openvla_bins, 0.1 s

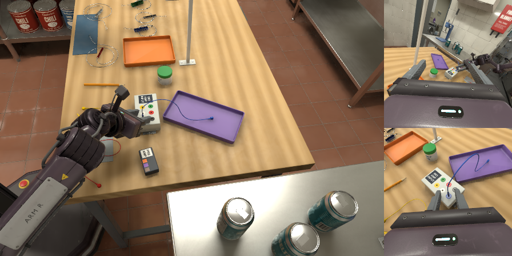R -149 -35 795, 37 -15 92, 85 46 -27, 35. L -248 -434 837, 68 65 -33, -66 35 -67, 110. Camera 701, 5 -57 -82

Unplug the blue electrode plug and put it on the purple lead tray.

128 128 128 128 128 128 0 128 128 128 128 128 128 255
